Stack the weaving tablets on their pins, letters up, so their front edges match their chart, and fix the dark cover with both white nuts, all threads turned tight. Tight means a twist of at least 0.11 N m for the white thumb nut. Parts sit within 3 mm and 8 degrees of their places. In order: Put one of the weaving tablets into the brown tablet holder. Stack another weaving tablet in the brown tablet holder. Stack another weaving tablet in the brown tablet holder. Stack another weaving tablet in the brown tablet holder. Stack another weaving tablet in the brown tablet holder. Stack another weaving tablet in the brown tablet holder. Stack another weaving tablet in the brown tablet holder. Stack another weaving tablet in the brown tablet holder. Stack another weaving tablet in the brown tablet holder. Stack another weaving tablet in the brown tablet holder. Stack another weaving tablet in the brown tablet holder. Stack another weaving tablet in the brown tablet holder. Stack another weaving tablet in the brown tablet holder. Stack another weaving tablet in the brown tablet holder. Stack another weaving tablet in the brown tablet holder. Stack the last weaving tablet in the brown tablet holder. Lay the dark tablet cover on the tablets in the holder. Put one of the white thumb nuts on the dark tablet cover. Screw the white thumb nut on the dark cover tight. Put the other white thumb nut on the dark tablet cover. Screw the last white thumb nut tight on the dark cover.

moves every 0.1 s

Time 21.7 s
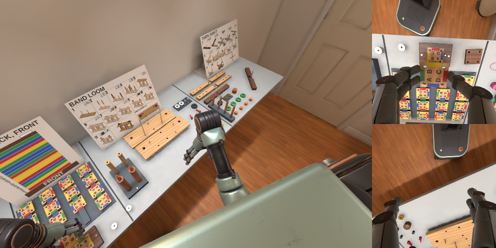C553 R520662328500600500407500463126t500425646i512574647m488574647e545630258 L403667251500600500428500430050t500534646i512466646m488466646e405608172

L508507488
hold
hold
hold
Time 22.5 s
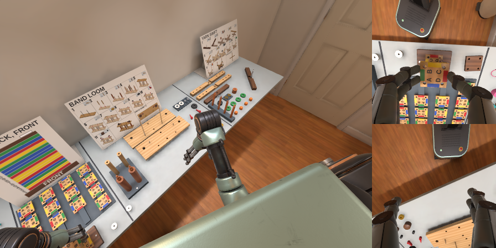C553 R520662328500600500407500463126t500425646i512574647m488574647e545630257 L405671248500600500428500430050t500534646i512466646m488466646e408608169

L501504500
L501504500
L501503499
L501502499
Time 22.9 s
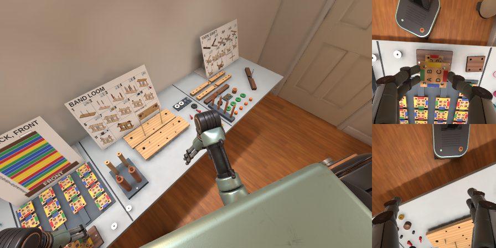C553 R520662328500600500407500463126t500425646i512574647m488574647e545630257 L405673248500600500428500430050t500534646i512466646m488466646e410609169

L501503499
L501504499
L501509499
L501515499
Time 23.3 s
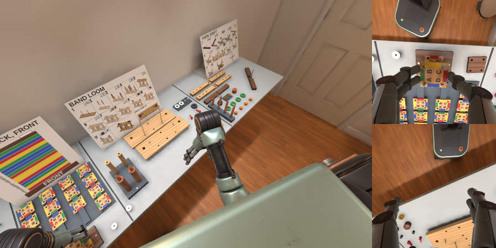C553 R520662328500600500407500463126t500425646i512574647m488574647e545630257 L405675248500600500428500430050t500534646i512466646m488466646e412611169

L501524499
L501529500
L501527500
L501519500t500496500i500503500m500503500
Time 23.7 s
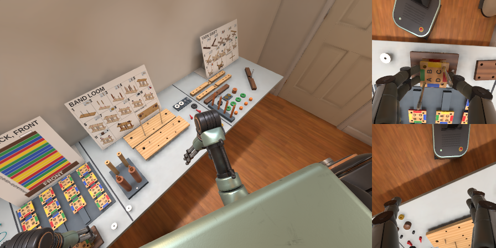C553 R520662328500600500407500463126t500425646i512574647m488574647e545630257 L404686248500600500428500430050t500534646i512466646m488466646e420616171

L501510499t500499500i500501500m500501500
L501504499t500501500i500499500m500499500
Lt500502500i500498500m500498500
Lt500503500i500496500m500496500
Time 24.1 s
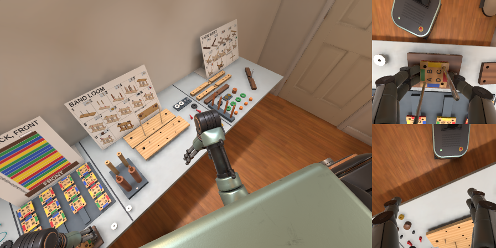C553 R520662328500600500407500463126t500425646i512574647m488574647e545630257 L405689248500600500428500430053t500535646i512465647m488465647e422617172

Lt500504500i500495500m500495500
Lt500505500i500495500m500495500
hold
L500499500i500499500
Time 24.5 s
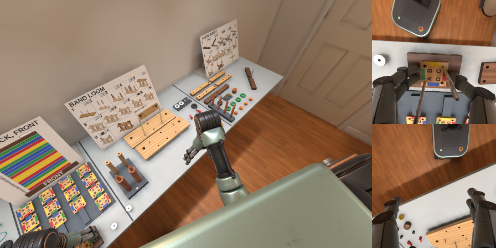C553 R520662328500600500407500463126t500425646i512574647m488574647e545630257 L404689248500600500428500430063t500540646i512460647m488460647e422617172

L496494504
L489488511
L480485520
L471487528
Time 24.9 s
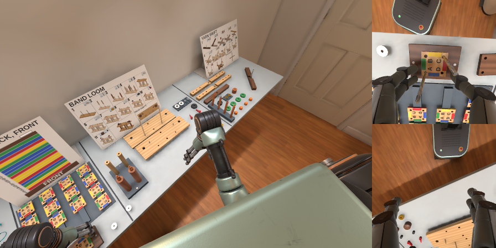C553 R520662328500600500407500463126t500425646i512574647m488574647e545630258 L400685252500600500428500430064t500541646i512460647m488460647e417617176

L463491522
L457496509
L455498489
L458499476
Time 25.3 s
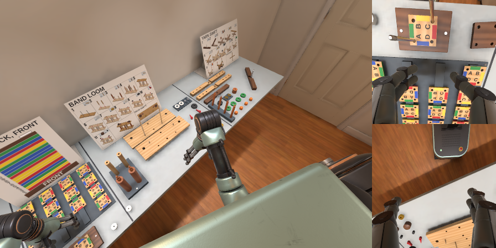C553 R520662327500600500407500463126t500425646i512574647m488574647e545630257 L383683256500600500428500430064t500541646i512460647m488460647e404613180

L461499469
L463499470
L470498477
L479498484
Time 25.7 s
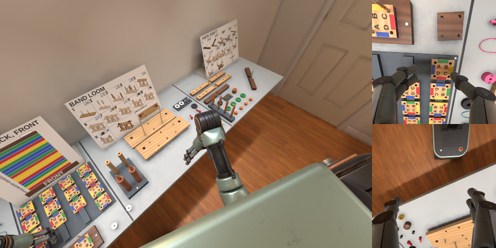C553 R520662328500600500407500463126t500425646i512574647m488574647e546630258 L368683246500600500428500430064t500541646i512460647m488460647e390597175

L490499491
L497499495
hold
hold
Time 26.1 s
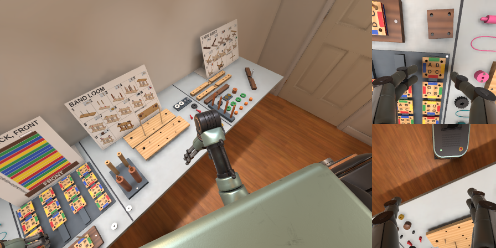C553 R520662328500600500407500463126t500425646i512574647m488574647e546630257 L365683243500600500428500430064t500541646i512460647m488460647e388593174

hold
hold
hold
L502499501
hold
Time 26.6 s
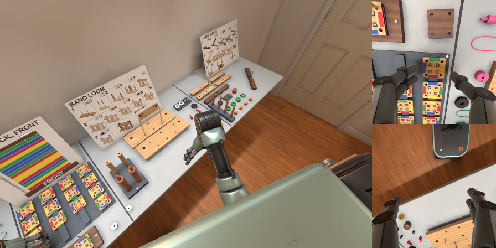C553 R520662328500600500407500463126t500425646i512574647m488574647e545630257 L365683244500600500428500430064t500541646i512460647m488460647e388593174

hold
hold
L501504499
L502510499
L502513499
